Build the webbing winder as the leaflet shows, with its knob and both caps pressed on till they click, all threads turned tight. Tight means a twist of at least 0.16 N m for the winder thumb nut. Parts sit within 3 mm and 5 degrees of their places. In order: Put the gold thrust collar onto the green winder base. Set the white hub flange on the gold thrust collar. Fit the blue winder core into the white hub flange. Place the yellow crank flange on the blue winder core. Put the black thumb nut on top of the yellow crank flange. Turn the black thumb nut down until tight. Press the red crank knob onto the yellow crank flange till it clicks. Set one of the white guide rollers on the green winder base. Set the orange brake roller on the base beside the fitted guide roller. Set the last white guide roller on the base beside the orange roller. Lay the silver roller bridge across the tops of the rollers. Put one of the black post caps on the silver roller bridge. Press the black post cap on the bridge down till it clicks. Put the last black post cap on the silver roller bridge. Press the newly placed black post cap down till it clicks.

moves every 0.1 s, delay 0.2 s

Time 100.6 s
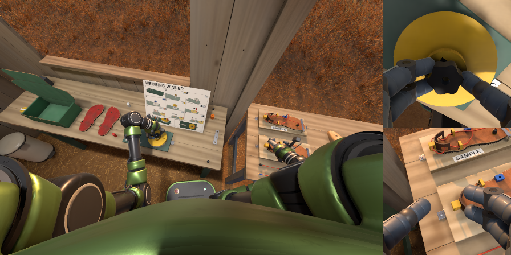C562 R620659316535565568589500454034t500474645i512525646m488525646e538650244 L449687337499600500598501521024t500521645i512480646m488480646e449653249 E496562

hold
hold
hold
hold
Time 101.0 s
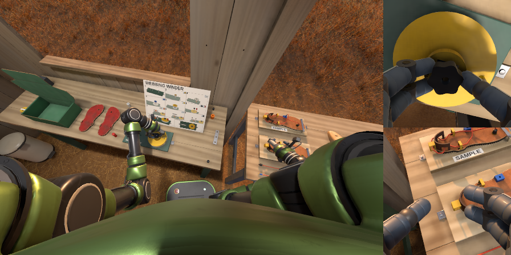C562 R620659316535565568589500454034t500474645i512525646m488525646e538650244 L449687337500600500600500501024t500521645i512480646m488480646e448652254 E496562

hold
L500498499
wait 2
Lt500490497i500508498m500508498
Lt500499500i500501500m500501500
Lt500502500i500499500m500499500
Lt500503500i500497500m500497500
Lt500503500i500497500m500496500
Lt500505500i500494500m500494500
Lt500505500
hold
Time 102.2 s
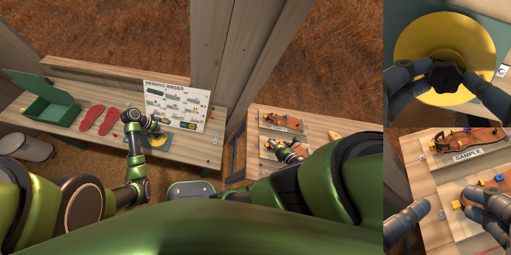C562 R620659316535565568589500454034t500474645i512525646m488525646e538650244 L449687337500600500600500501031t500524645i512477647m488477647e448652254 E496562

hold
hold
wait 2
L500500499500488501500
L500500500500467501500
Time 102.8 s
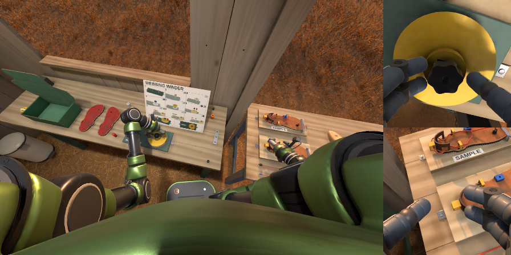C562 R620659316535565568589500454034t500474645i512525646m488525646e538650244 L449687337500600500600500501040t500529645i512472647m488472647e448652254 E496562

L500500500500447500500
L499499500500437500500
L499499499501434500500
L499499500501434500500
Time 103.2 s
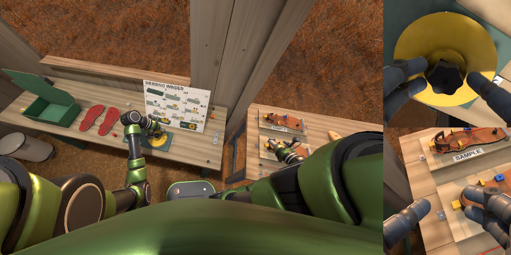C562 R620659316535565568589500454034t500474645i512525646m488525646e538650244 L449687337500600499595501531040t500529645i512472647m488472647e449653249 E496562

L500499500502446500500
L500498501502467500500
L501499500501486500500
hold
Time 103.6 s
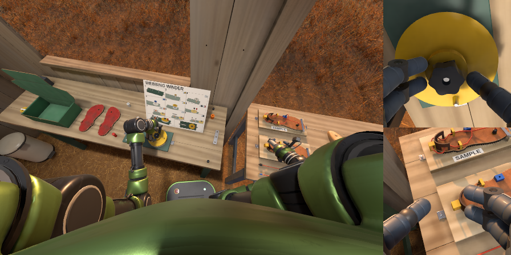C562 R620659316535565568589500454034t500474645i512525646m488525646e538650244 L448687337500600499547501588040t500529645i512472647m488472647e450653239 E496562

hold
hold
Lt500496501i500506500m500505500
hold
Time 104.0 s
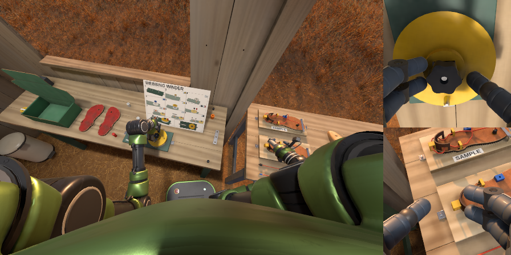C562 R620659316535565568589500454034t500474645i512525646m488525646e538650244 L449687337500600500536500593040t500529645i512472647m488472647e450653238 E496562

Lt500496500m500505500
Lt500494500i500506500m500505500
Lt500494500i500501500m500505500
Lm500501500
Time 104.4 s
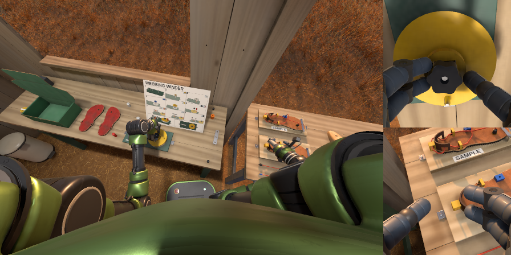C562 R620659316535565568589500454034t500474645i512525646m488525646e538650244 L449687337500600500536500593032t500525646i512476647m488476647e450653238 E496562

Lt500496499i500505499m500503499
Lt500489495i500512496m500510497
Lt500485493i500515495m500514495
Lm500513496
Lt500485495i500515496m500513496
Lt500485495m500513496
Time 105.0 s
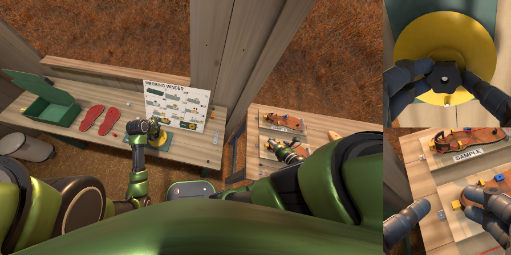C562 R620659316535565568589500454034t500474645i512525646m488525646e538650244 L449687337500600500536500593026t500521645i512478647m488478646e450653238 E496562

L500499499500512500500m500514496
L500499498500532500500t500484494i500515495
L500499498500551500500t500483494
L500499499500561500500
L500499499500564499500t500480492i500516494m500514495
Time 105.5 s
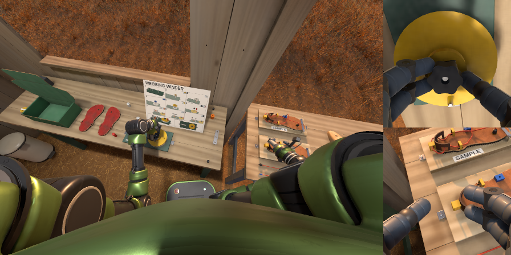C562 R620659316535565568589500454034t500474645i512525646m488525646e538650244 L449687337500600500548501588025t500521645i512479647m488479646e450653239 E496562

L500499499500565499500t500479492i500517494m500516495
L500499499500554499500
L500498499500533499500m500514495
Li500518494
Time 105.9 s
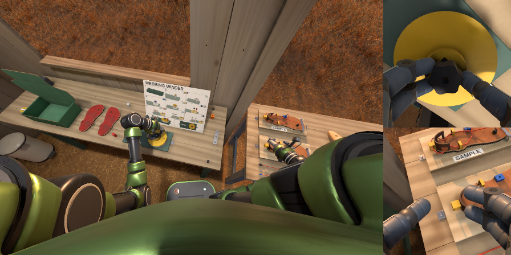C562 R620659316535565568589500454034t500474645i512525646m488525646e538650244 L449687337499600500594501533024t500521645i512479647m488480646e449653249 E496562

hold
L499499501500502500500
hold
hold
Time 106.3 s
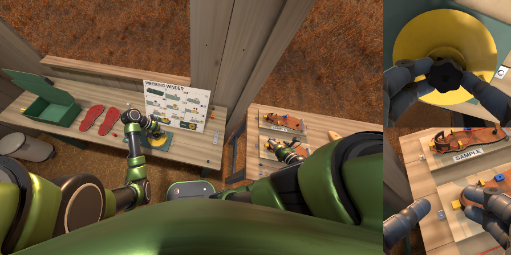C562 R620659316535565568589500454034t500474645i512525646m488525646e538650244 L449687336500600500600500506024t500521645i512478647m488481646e448653253 E496562

hold
Lt500489496i500510497m500506498
Lt500501500i500501500m500501500
Lt500502500i500499500m500498500
Lt500503500i500497500m500497500
L500499501t500503500i500496500m500496500
L500497500t500507500i500492500m500491500
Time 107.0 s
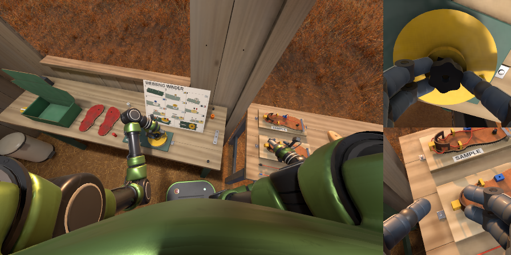C562 R620659316535565568589500454034t500474645i512525646m488525646e538650244 L449687336500600500600500505027t500523645i512477647m488480646e448652254 E496562

L500489499t500509500i500491499m500487500
L499481499i500494499m500489500
L491476500503497500500m500495500
L482476500505494500500i500499500
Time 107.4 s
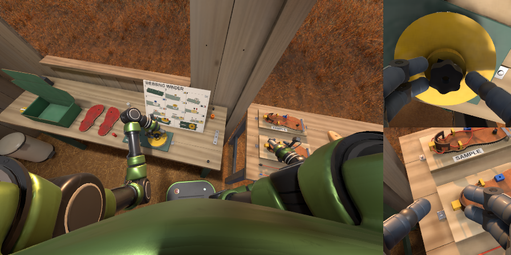C562 R620659316535565568589500454034t500474645i512525646m488525646e538650244 L449686337500600500600500504041t500529645i512471647m488472646e448652254 E496562

L469480501507490501500
L459485502509487501500
L450490503510484502500
L445493504510482502500
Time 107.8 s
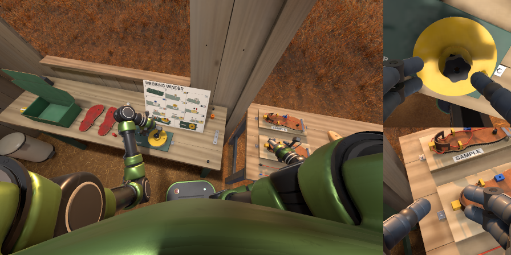C562 R620659316535565568589500454034t500474645i512525646m488525646e538650244 L444678337500600505599500510049t500533645i512468646m488467646e447652254 E496562

L441496504509481503500
L439498505508481503500
L438500505506480503500
L438502505505480503500
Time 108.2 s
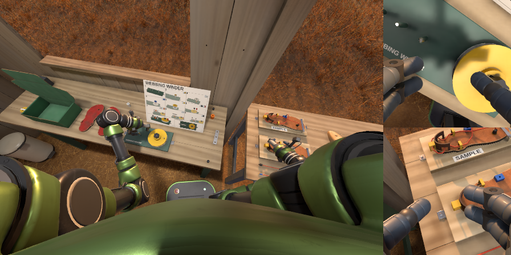C562 R620659316535565568589500454034t500474645i512525646m488525646e538650244 L425676339496599515595499530049t500533645i512468647m488467646e445652253 E496562

L439504505503480503500
L439506506501480502500
L439508506499481500500
L440511506498481499500
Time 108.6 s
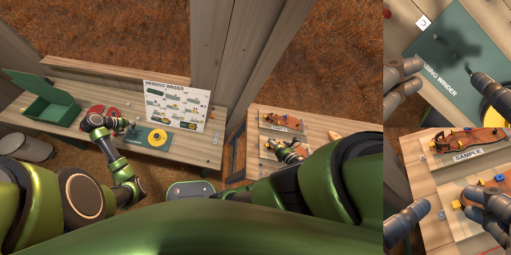C562 R620659316535565568589500454034t500474645i512525646m488525646e539650244 L404676341489597520586499551049t500533645i512468647m488467646e442652254 E496562

L445513505498482498500
L452515504498484498500
L464518502498488498500
L476518502498492499500
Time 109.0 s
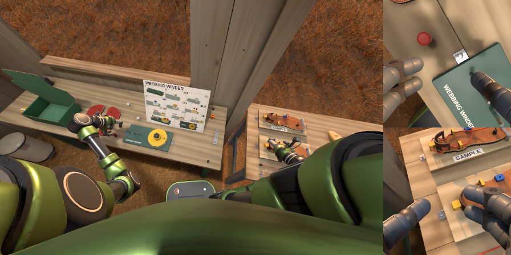C562 R620659316535565568589500454034t500474645i512525646m488525646e539650244 L383680343486598515572499570049t500533645i512468647m488467646e433650261 E496562

L488513501
L495506500
hold
hold
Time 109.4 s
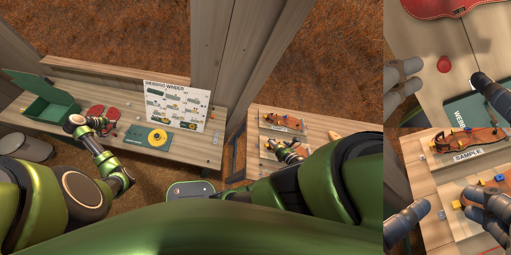C562 R620659316535565568589500454034t500474645i512525646m488525646e539650244 L373686344487599511563500578049t500533645i512468647m488467646e429648264 E496562

hold
L501505499498500498500t500496500i500505500m500505500
L501511499496500495500
L501518500494500493500t500496500i500505500
L500521500494500493500t500496500i500505500m500505500
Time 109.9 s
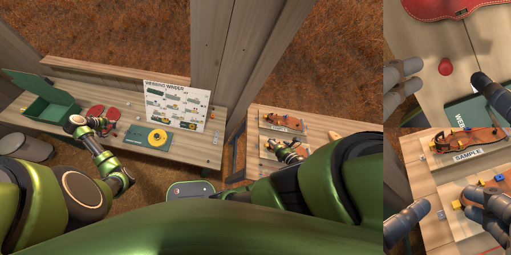C562 R620659316535565568589500454034t500474645i512525646m488525646e539650244 L372687343487599510563500578048t500533645i512468647m488468646e428648264 E496562

L500523499494500493500t500496500i500505500m500505500
L500521499495500494500t500496500i500505500m500505500
L501517499497500496500t500496500i500505500m500505500
L501513499498500497500t500496500i500505500m500505500
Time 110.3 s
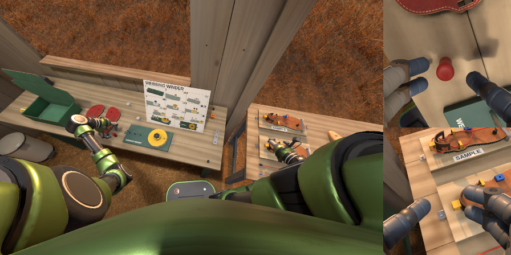C562 R620659316535565568589500454034t500474645i512525646m488525646e539650244 L372694343495600503563500578037t500528645i512474647m488474646e425646267 E496562

L501507499t500496500i500505500m500505500
Lt500496500i500505500m500505500
Lt500496500i500505500m500505500
Lt500496500i500505500m500505500
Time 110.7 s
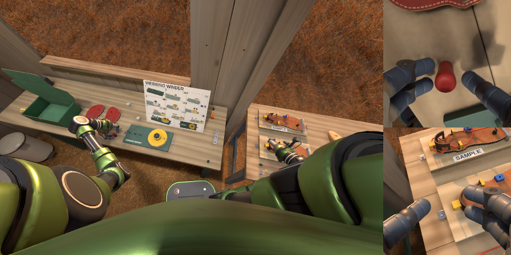C562 R620659316535565568589500454034t500474645i512525646m488525646e539650244 L373700343500600500563500578027t500523645i512480647m488479646e423645269 E496562

Lt500496500i500505500m500505500
Lt500496500i500505500m500505500
Lt500496500i500505500m500505500
Lt500496500i500505500m500505500
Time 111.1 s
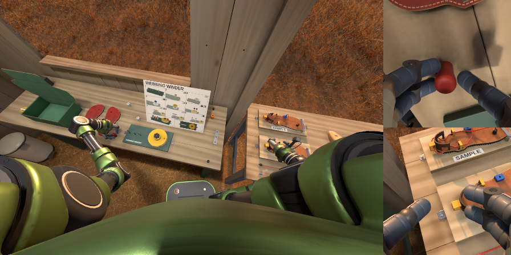C562 R620659316535565568589500454034t500474645i512525646m488525646e539650244 L373700343500600500563500578017t500519645i512485647m488485646e423645269 E496562

L501498499t500501500i500500499m500505500
L501490499t500496498i500504498m500503498
L502481499t500488495i500510496m500508496
L508472499500499500500t500481491i500514494m500512494
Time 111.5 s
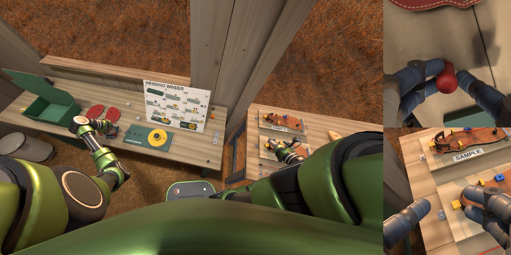C562 R620659316535565568589500454034t500474645i512525646m488525646e539650244 L373700343500600500563500578012t500517646i512488647m488488647e423645269 E496562

L517468497500498500500t500486494i500511496m500510496
L531468495500497500500
L542469494500495501500i500512495m500511495
L553472493500494500500t500485494i500514494m500512494
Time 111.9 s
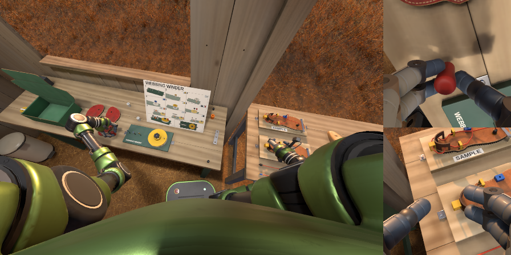C562 R620659316536565568589500454034t500474645i512525646m488525646e539650244 L375692343500600500562500578008t500514644i512489646m488489646e425646268 E496562

L557475493500494500500t500484493i500515493m500514494
L560478492500494500500t500482492i500516492m500515493
L561481492500493500500i500516493
L561484492500493500500
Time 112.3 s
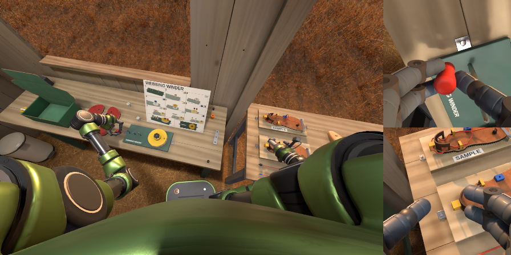C562 R620659316536565568589500454034t500474645i512525646m488525646e539650244 L391682341499600500557500582008t500514644i512489646m488490646e434650262 E496562

L562486492500493499500
L562487492500493499500
L562489492500493499500
L562491492501493500500
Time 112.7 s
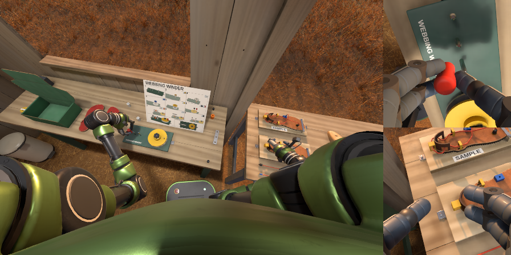C562 R620659316536565568589500454034t500474645i512525646m488525646e538650244 L412676339499600500550501586008t500514644i512490646m488490646e443652254 E496562

L562494491501493500500
L563496491500493500500
L562499491500493499500
L557504492500494499500
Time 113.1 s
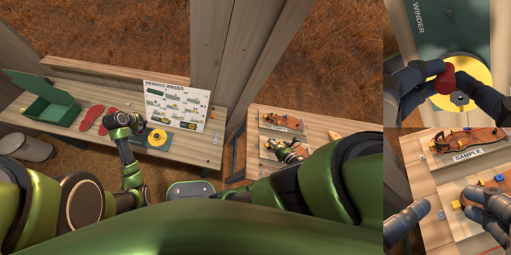C562 R620659316535565568589500454034t500474645i512525646m488525646e538650244 L434673337499600500543500590008t500514644i512490646m488490646e449653246 E496562

L550509493500494499500
L538514495
L526517496500497500500
L513514497
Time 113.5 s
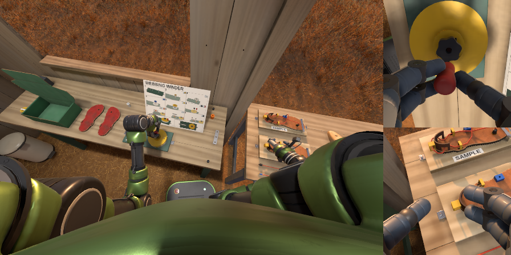C562 R620659316535565568589500454034t500474645i512525646m488525646e538650244 L454674335499600500536501593008t500514644i512490646m488490646e450653240 E496562

hold
L501502499
hold
hold
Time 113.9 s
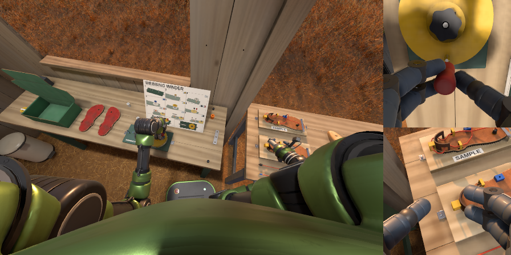C562 R620659316535565568589500454034t500474645i512525646m488525646e538650244 L460679334498600500533501594008t500514644i512490646m488490646e449653237 E496562

L499502500499500500500
L499504500498500500500
L499507500496500500500
L499508500496500500500
L499508501496500500500
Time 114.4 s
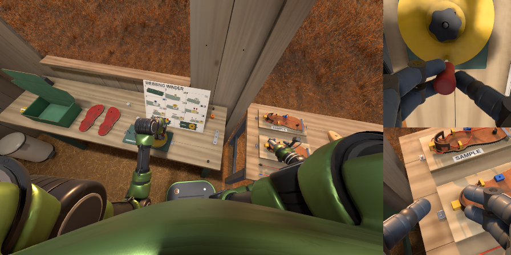C562 R620659316535565568589500454034t500474645i512525646m488525646e538650244 L460680334499600499533502594008t500514644i512490646m488490646e449653238 E496562

L499507501496500500500
L499507500497500500500t500483493
L499507499498500500500
L499508499
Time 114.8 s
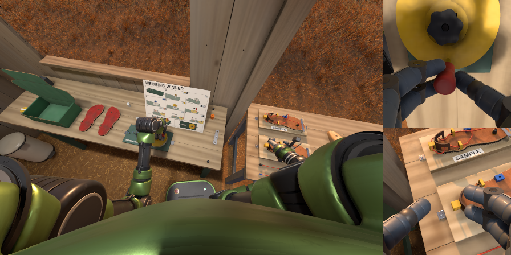C562 R620659316535565568589500454034t500474645i512525646m488525646e538650244 L460683335499600494533506594008t500514644i512490646m488490646e450653240 E496562

L499508499
L500509499
L500508499
L500506499
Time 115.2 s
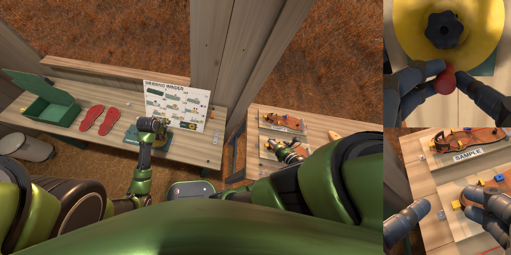C562 R620659316535565568589500454034t500474645i512525646m488525646e538650244 L460685335499600492533508594008t500514644i512490646m488490646e450653240 E496562

hold
hold
hold
L500503499t500479490i500520490m500518491
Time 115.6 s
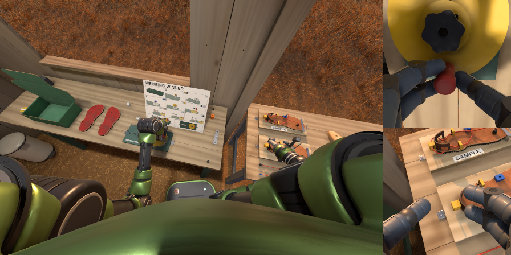C562 R620659316535565568589500454034t500474645i512525646m488525646e538650244 L460688335499600492533508594008t500514644i512490646m488490646e450653240 E496562

L500507499t500469481i500528484m500527485
L500511499t500467479i500530482m500529483
L499513499
L498515499
L498517499t500468479i500529484m500528484
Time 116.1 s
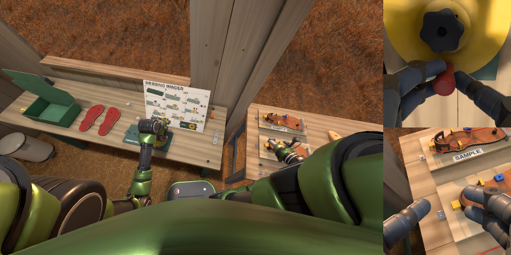C562 R620659316535565568589500454034t500474645i512525646m488525646e538650244 L460689335499600492533508594006t500513643i512490645m488490645e449653239 E496562

L498516499
L498515499
L497510498
L497504498
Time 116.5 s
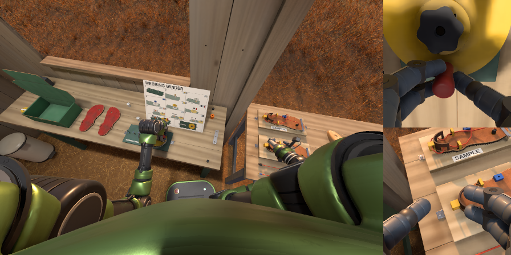C561 R620659317535564568589500454034t500474645i512525646m488525646e538650245 L460690336498600493533507594005t500512642i512490645m488490645e449653240 E496562

L497499498
L497495498
L498493499
L498493499
